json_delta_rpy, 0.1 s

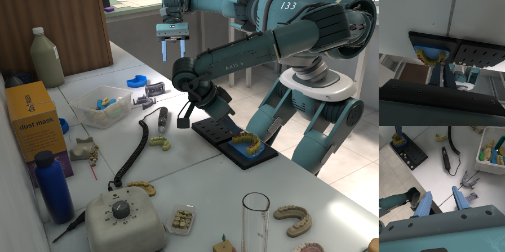R 396 -181 142, 32 54 -77, 86 -51 0, 50. L 440 216 69, -57 5 -82, -10 -99 1, 9. Base. Camera 895 838 515, -41 -77 -49, -87 50 -6

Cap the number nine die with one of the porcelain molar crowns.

{"left": {"position": {"x": -2.2, "y": 0.4, "z": -2.7}, "grip": 0.05}}
